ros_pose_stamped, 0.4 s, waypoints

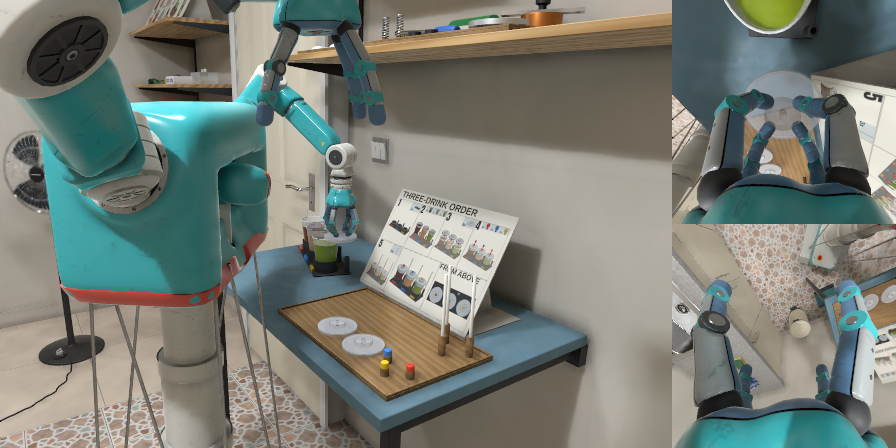R 301 -348 527, 0 0 -100, 54 84 0, 126, tips 0 -73 123, 72 0 123, 0 72 123, -72 0 123. L 248 519 158, 0 0 -100, 41 91 0, 32, tips 0 22 122, 24 0 122, 0 -24 122, -22 0 121. Base. Camera 374 -874 549, -10 96 -25, 99 10 0
right_pose: {position: {x: 0.3014, y: -0.3482, z: 0.5270}, orientation: {x: 0.281, y: 0.960, z: -0.001, w: 0.002}}
right_gripper: {position: 0.1261}
right_thumb: {thumb_x: 0.0000, thumb_y: -0.0726, thumb_z: 0.1232}
right_index: {index_x: 0.0724, index_y: 0.0000, index_z: 0.1233}
right_middle: {middle_x: 0.0000, middle_y: 0.0724, middle_z: 0.1233}
right_ring: {ring_x: -0.0724, ring_y: 0.0000, ring_z: 0.1233}
left_pose: {position: {x: 0.2482, y: 0.5192, z: 0.1584}, orientation: {x: -0.210, y: -0.978, z: -0.002, w: 0.002}}
left_gripper: {position: 0.0324}
left_thumb: {thumb_x: 0.0000, thumb_y: 0.0219, thumb_z: 0.1216}
left_index: {index_x: 0.0235, index_y: 0.0000, index_z: 0.1221}
left_middle: {middle_x: 0.0000, middle_y: -0.0239, middle_z: 0.1219}
left_ring: {ring_x: -0.0224, ring_y: 0.0000, ring_z: 0.1214}
base: {forward: 0.0000, left: 0.0000, turn_left: 0.000}

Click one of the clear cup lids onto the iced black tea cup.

right_pose: {position: {x: 0.3015, y: -0.3482, z: 0.5270}, orientation: {x: 0.281, y: 0.960, z: -0.001, w: 0.002}}
right_ring: {ring_x: -0.0723, ring_y: 0.0000, ring_z: 0.1233}
left_pose: {position: {x: 0.2050, y: 0.6544, z: 0.2044}, orientation: {x: -0.211, y: -0.978, z: -0.003, w: 0.001}}
left_gripper: {position: 0.0176}
left_thumb: {thumb_x: 0.0000, thumb_y: 0.0034, thumb_z: 0.1123}
left_index: {index_x: -0.0049, index_y: 0.0000, index_z: 0.1056}
left_middle: {middle_x: 0.0000, middle_y: 0.0037, middle_z: 0.1063}
left_ring: {ring_x: 0.0033, ring_y: 0.0000, ring_z: 0.1068}
base: {forward: 0.0000, left: 0.0001, turn_left: 0.000}
